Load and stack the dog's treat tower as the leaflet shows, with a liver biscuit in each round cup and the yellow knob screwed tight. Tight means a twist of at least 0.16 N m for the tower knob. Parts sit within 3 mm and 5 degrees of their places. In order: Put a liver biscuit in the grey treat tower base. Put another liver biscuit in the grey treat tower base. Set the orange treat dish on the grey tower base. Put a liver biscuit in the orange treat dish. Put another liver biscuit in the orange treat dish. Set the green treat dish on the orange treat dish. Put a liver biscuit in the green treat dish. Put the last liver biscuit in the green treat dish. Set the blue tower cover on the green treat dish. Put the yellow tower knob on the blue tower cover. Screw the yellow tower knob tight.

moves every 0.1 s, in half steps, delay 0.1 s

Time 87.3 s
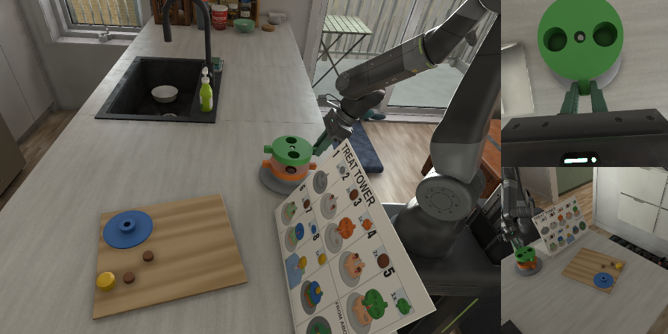C540 R560646446458591500500500600017e612516400

R500536497
R501530499
R501520499
hold
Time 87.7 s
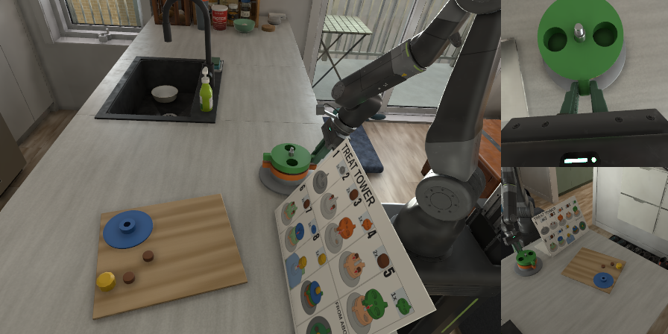C540 R560654446458591500501500600017e606518406

R500502497500502500512
hold
hold
hold
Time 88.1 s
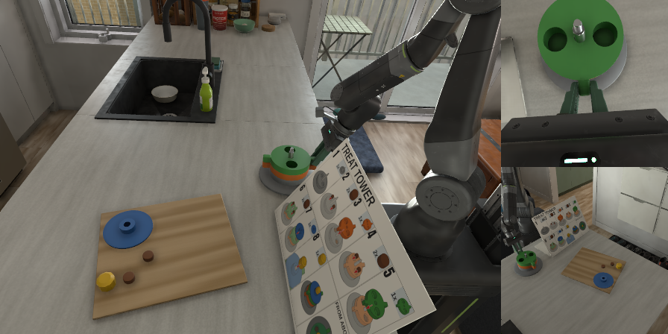C540 R560655445458591500502500600017e605519407

hold
hold
hold
hold
R499480499
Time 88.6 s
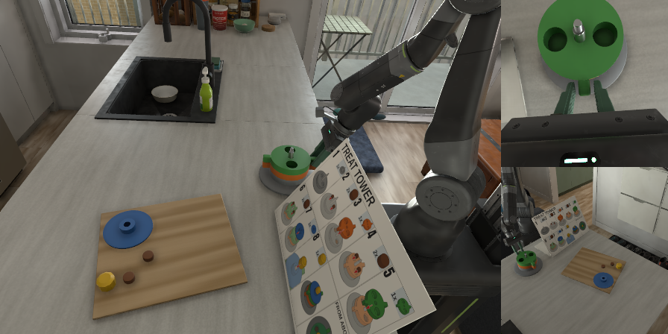C540 R560655445458591500502501600029e605519407

R496460496
R477442486501496501500
R454436475501494501500
R430448463500494503500
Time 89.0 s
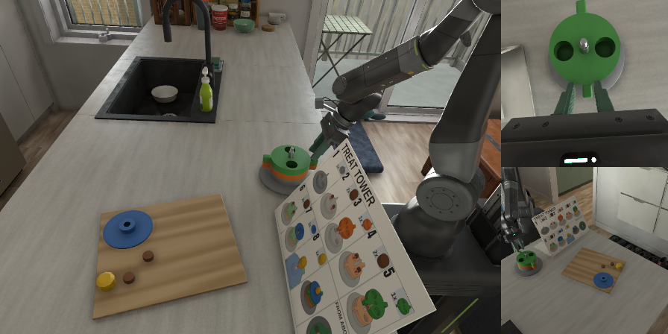C540 R556646444457590500500500600029e611517401

R413468455499492504500
R407480449499490504500
R407484447499490504500
R408486445499490504500
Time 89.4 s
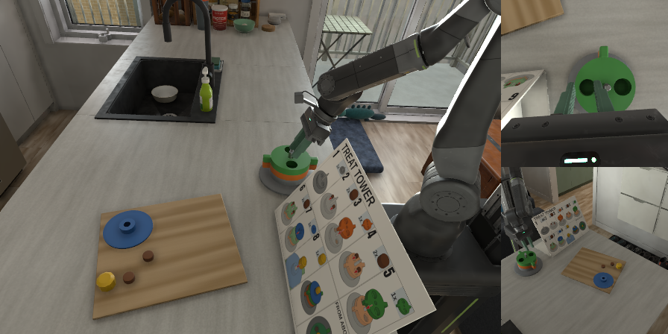C540 R538639434456590497494500600029e611516395

R410490444499490504500
R411494439499490504500
R411496437499490504508
R412498435499490504500
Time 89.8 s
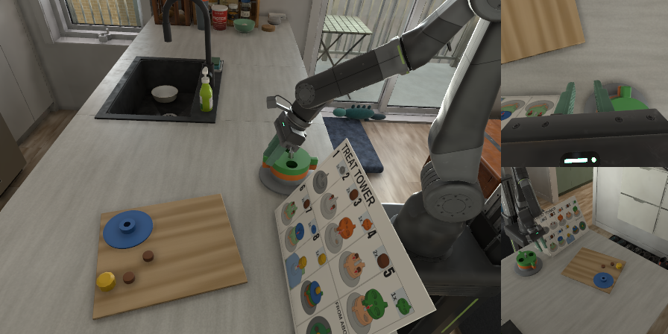C540 R519637422454589493487501599029e603517393

R414500434499490504500
R417502434499490504500
R418504432497490506500
R419508431497490506500
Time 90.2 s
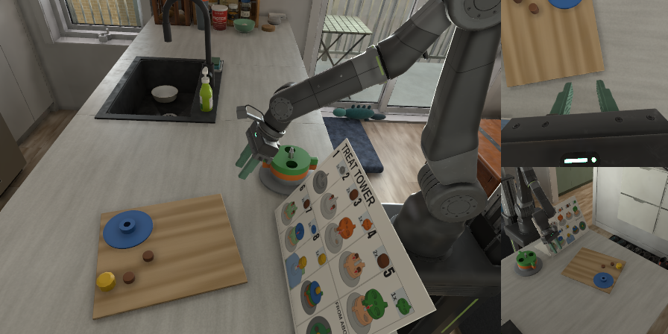C540 R500637408453587489479501598037e592520391

R421510429499490504500
R422512428499490504500
R424514426499490504500
R425516425499490504500
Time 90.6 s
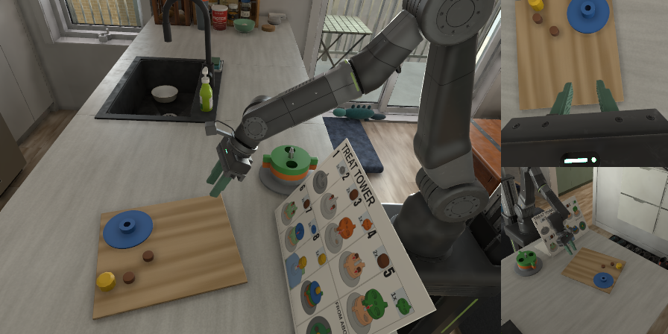C540 R482640392451586485472501596037e580525386

R428516425499490504500
R429516424499490504500
R431518425499490504500
R431518425497490506500
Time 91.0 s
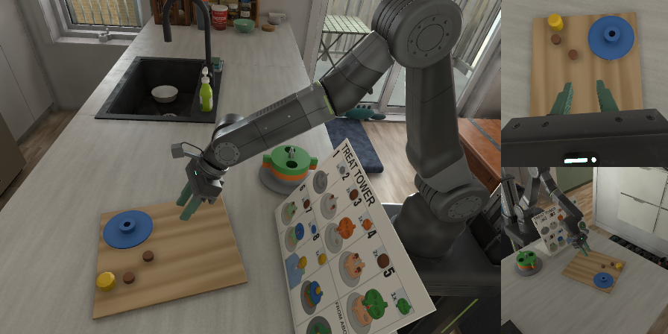C540 R466644376451585481465501594037e568532380

R429518424497490506500
R429518424499492504500
R432518426499492504500
R438514435499492504500
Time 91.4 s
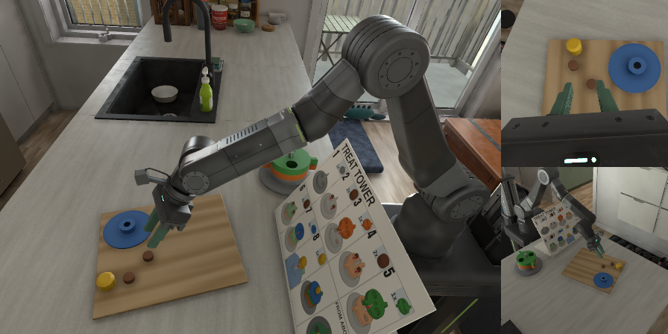C540 R451648359450583477459501591037e556542372

R448512444499492504500
R464508460500494503500
R477504475500496503500
R490500490
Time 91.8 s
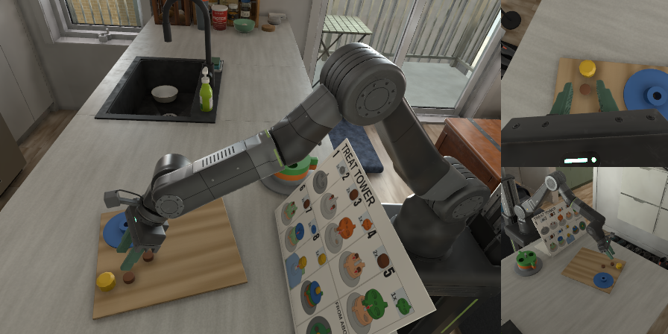C540 R440651348450582474454500589037e549550367

hold
hold
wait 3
R503496503
hold
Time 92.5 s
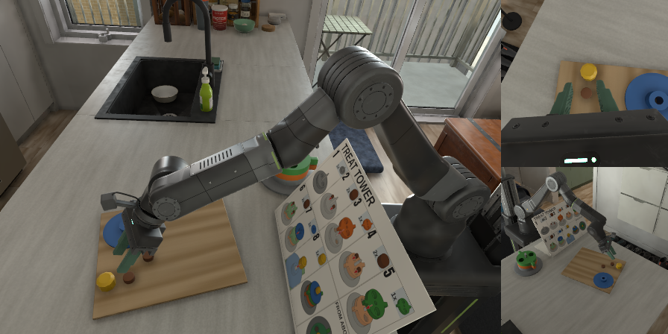C540 R439651347449582474454500589037e548552366

R503498503
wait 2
R503516500
R503534500
R503552500
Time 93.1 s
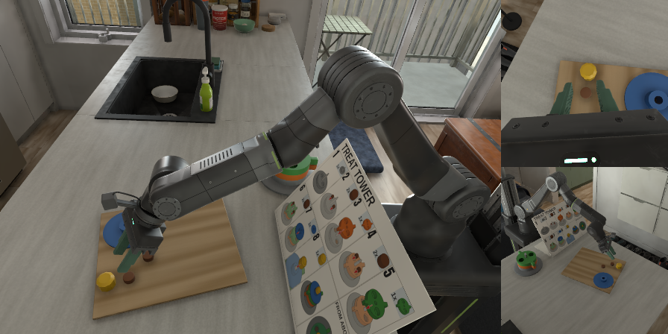C540 R440652347449582474454500589037e547552366

R503560503
R503550503
R503532503
R503514500
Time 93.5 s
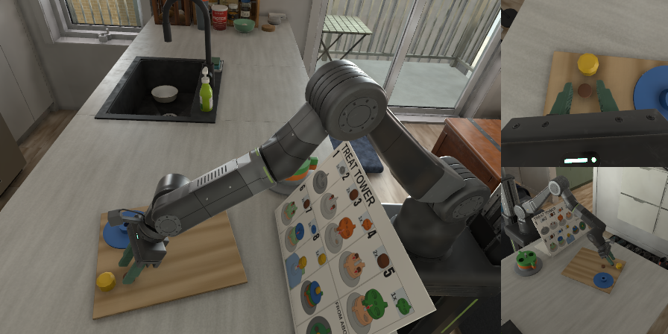C540 R440664348449582474454500589037e543557365

hold
hold
R501498501500500500495
hold
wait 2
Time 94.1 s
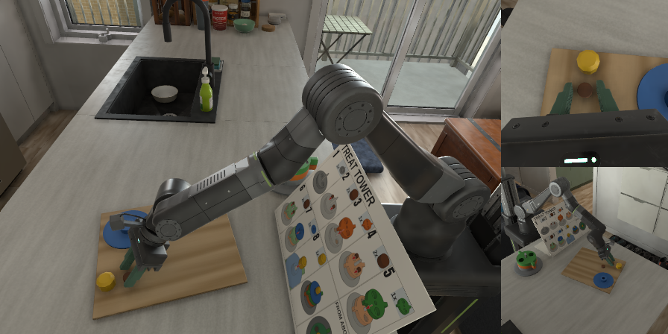C540 R440666347449582474454500589037e542559365

hold
R501498501500500500495
hold
R501498501500500500495
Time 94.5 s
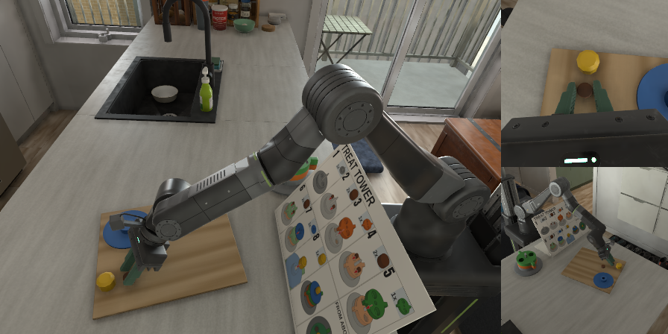C540 R440666348449582474454500589027e542559365

hold
R503498500500500500495
hold
hold
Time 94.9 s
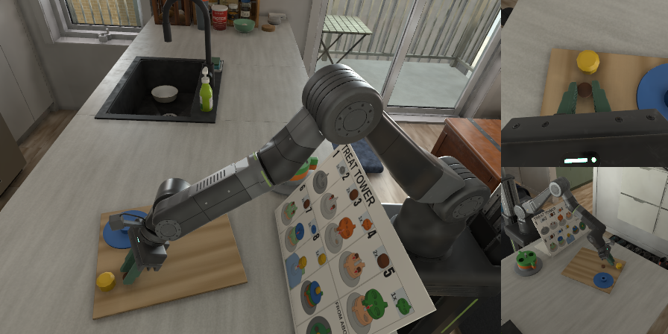C540 R440666347449582474454500589023e542559365

R501498501499500501505
hold
R503498503500500500500
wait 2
R501480501
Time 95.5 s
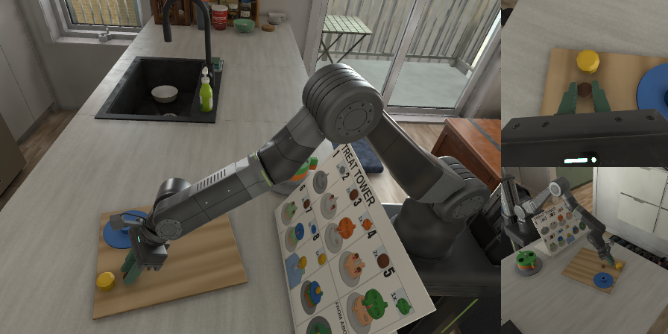C540 R440666348449582474454500589023e542558365

R506460506
R522446526500498500500
R539444549500494500500
R556458568500490500500
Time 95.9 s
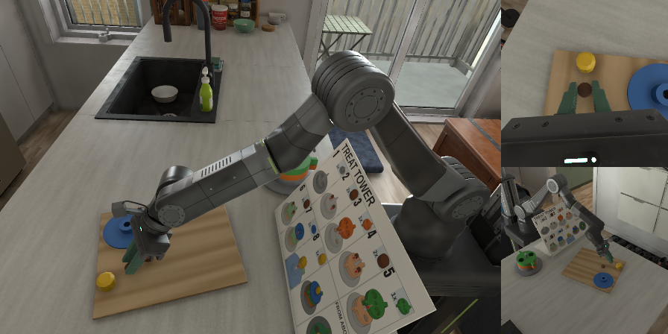C540 R443658351449582473453500588023e546554367

R565474579500490500500
R567484584499490499500
R568484582499490499500
R569484581501490499500
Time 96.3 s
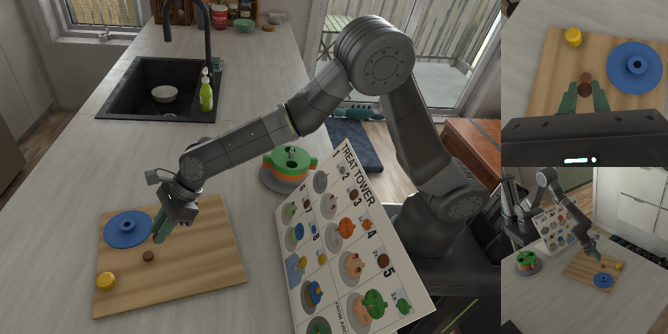C540 R456652368451582469447500585023e554543377

R571484582501488499500
R571484582500488500500
R569484581500490500500
R572484578501490499500
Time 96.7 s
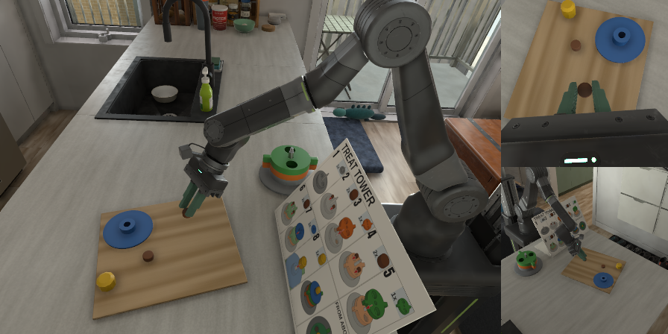C540 R471649386454582465440500580023e562536388

R572486578501490499500
R574486579500490500500
R575486578500488500500
R575484575500488500500
